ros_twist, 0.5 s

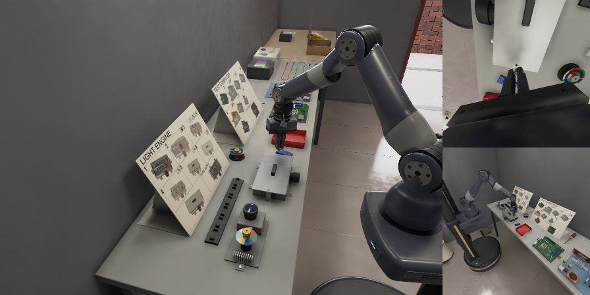R 411 -384 95, 0 0 -100, 96 29 0, 8. Base. Camera 508 721 771, 11 -84 -53, -99 -11 -2

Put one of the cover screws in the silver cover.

twist: {linear: {x: 0.000, y: -0.002, z: -0.023}, angular: {x: -0.01, y: -0.02, z: 0.00}}
gripper: {position: 0.000}
cmd_vel: {linear: {x: 0.000, y: 0.000}, angular: {z: 0.000}}
